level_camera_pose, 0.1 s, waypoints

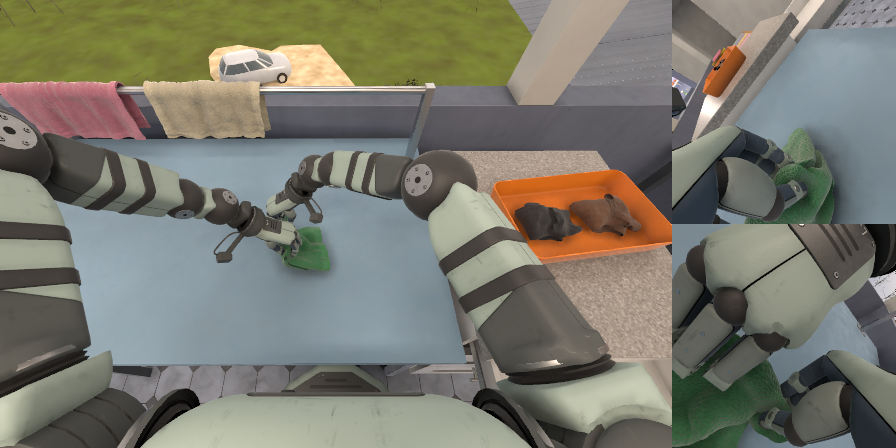R -133 618 394, 4 100 0, -100 4 -3, 1, tips 13 28 105, 19 44 106, 3 40 106, -10 38 102. L -118 608 309, 4 100 0, -100 4 -4, 6, tips 15 -32 103, 19 -51 105, 4 -50 106, -11 -46 103. Base. Head 0 57. Camera 1476, 0 84 54, 100 0 0
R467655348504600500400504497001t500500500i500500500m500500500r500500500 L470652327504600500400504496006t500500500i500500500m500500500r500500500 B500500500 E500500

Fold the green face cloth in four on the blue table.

R472647348503600499400503497000t506540478i495474485m501487492r500501500 L473644327504600500400504496000t502468481i497522490m500514493r500502499 E498498
